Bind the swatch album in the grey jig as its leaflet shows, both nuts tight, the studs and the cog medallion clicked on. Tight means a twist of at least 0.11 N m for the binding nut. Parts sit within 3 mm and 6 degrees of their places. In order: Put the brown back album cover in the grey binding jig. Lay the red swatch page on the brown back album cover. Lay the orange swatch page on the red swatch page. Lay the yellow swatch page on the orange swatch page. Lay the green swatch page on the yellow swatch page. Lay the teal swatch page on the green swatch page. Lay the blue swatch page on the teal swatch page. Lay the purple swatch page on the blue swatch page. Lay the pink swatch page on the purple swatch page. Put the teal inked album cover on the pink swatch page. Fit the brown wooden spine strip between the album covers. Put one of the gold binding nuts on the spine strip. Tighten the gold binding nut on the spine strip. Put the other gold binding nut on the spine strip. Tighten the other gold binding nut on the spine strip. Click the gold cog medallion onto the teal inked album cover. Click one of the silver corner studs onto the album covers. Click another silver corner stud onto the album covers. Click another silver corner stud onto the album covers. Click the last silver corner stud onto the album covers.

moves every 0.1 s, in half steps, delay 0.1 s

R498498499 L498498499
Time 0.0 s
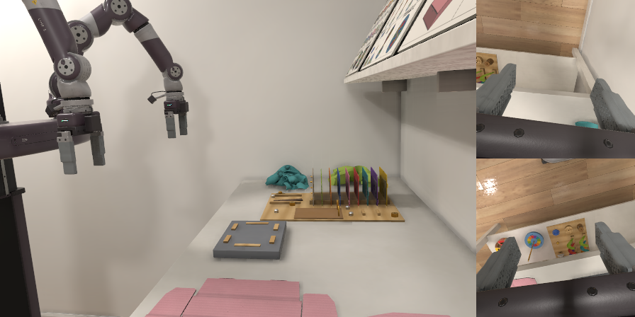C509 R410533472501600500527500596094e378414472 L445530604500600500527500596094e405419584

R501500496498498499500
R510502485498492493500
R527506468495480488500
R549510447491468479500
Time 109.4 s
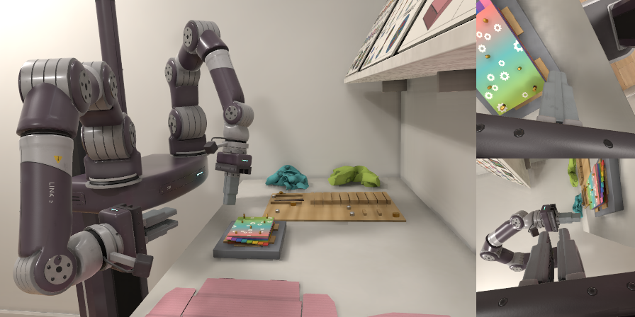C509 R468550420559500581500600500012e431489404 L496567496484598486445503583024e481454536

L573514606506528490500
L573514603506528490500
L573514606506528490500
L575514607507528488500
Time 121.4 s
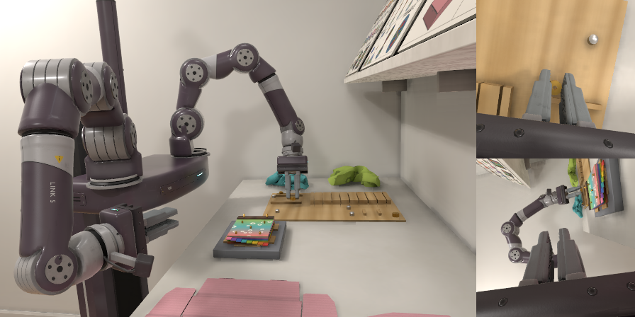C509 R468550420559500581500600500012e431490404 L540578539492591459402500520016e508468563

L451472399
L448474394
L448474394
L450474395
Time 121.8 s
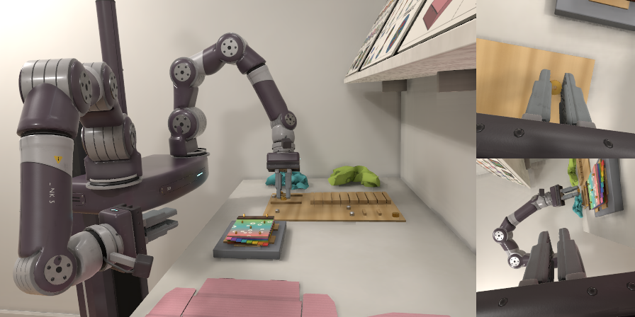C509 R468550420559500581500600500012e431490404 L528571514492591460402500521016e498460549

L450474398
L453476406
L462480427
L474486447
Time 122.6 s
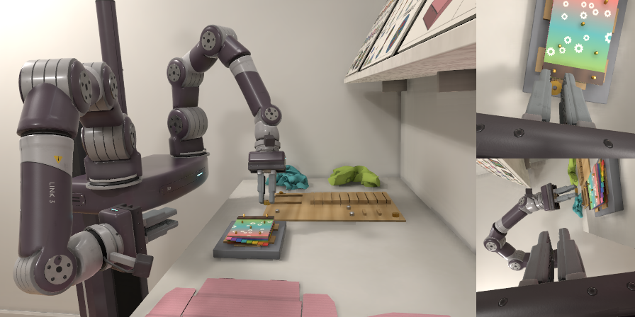C509 R468550420559500581500600500012e431490404 L516567489491591459402500521016e490457538

hold
hold
hold
L497506487
L496512473
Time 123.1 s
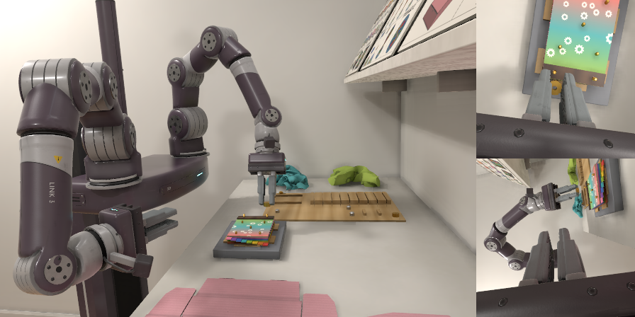C509 R468550420559500581500600500012e431490404 L517567489491591459402500521016e490458537

L498514477
L499512489
L498510499
L499508502
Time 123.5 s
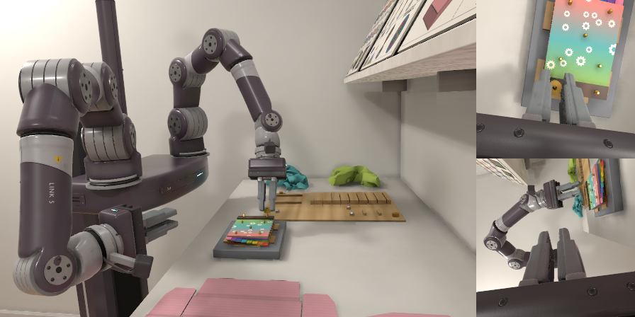C509 R468550419559500581500600500012e431490404 L516571484491591459402500521016e492461533

L500504503
hold
hold
L499504504
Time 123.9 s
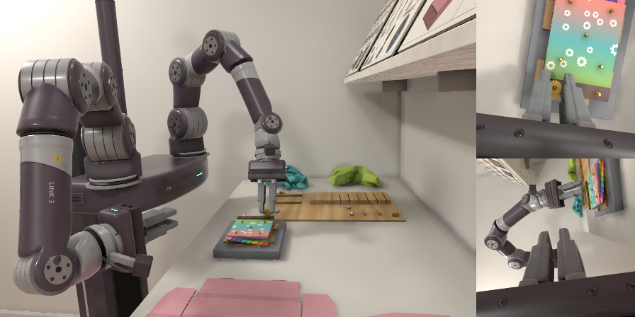C509 R468550420559500581500600500012e431490404 L516571484491591459402500521016e492461533

L499506504
hold
L497506503500500500515
hold
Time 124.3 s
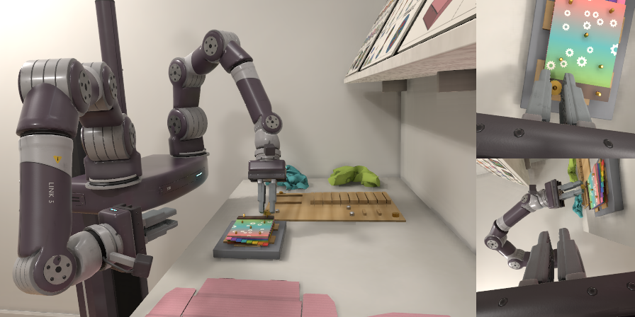C509 R468550420559500581500600500012e431490404 L516572484491590458402500521024e492461533

hold
L500498503
hold
hold
hold
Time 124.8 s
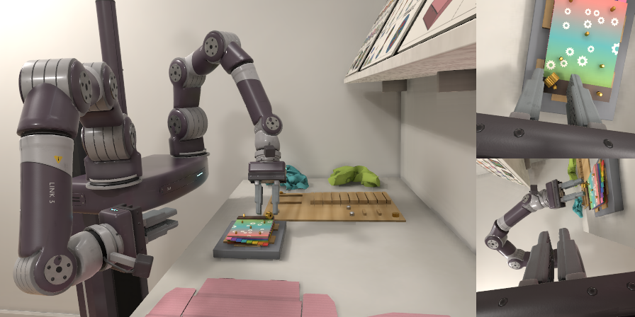C509 R468550420559500581500600500012e431490404 L516572484491591458402500521031e492462533

L500498503511486499500e491494492
L502498504523470498500
L503498505530460499500
L502500507533456501500
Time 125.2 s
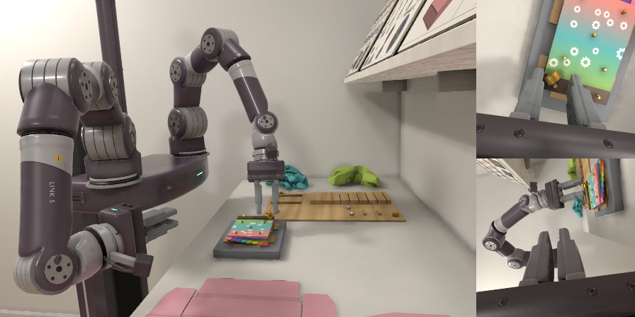C509 R468550420559500581500600500012e431489404 L516572485497595468400499506031e491460531

L499502507534454503500
L498504509533454504500
L499502510530458504500
L501502508526466503500
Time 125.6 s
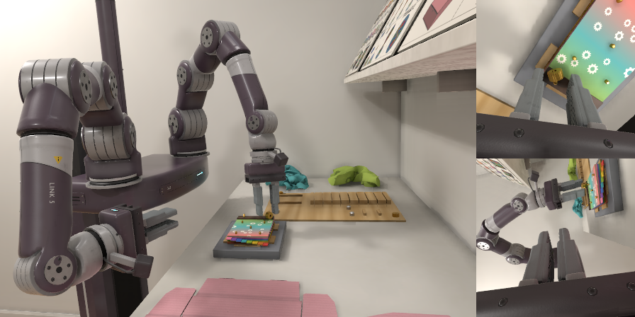C509 R468550419559500581500600500012e431489404 L516573486501600491404498474031e492457522

L500500506516480500500
L499500504506492500500
hold
hold
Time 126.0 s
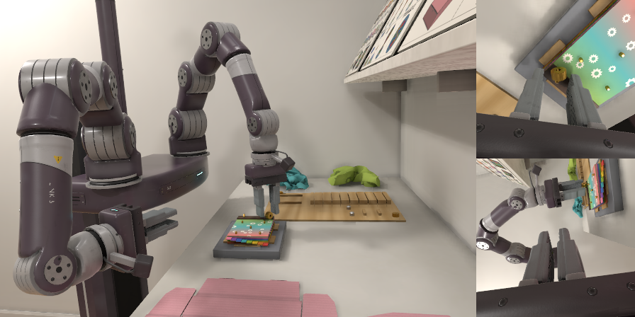C509 R468550420559500581500600500012e431489404 L516573486500600501408500462031e492459518

L500496497498492506500
L504496493498486512500
L505496491500484513500
L504498493501482514500
